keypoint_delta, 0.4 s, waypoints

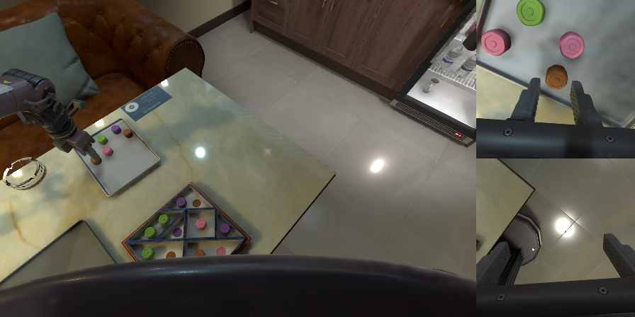R 428 211 343, 0 100 1, 100 0 3, 110. L -489 640 402, 0 100 0, 93 0 -38, 35. Base. Camera 695, 0 86 52, 100 0 0

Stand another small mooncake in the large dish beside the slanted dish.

R500500500 L500525501495499502504499498 B500500500
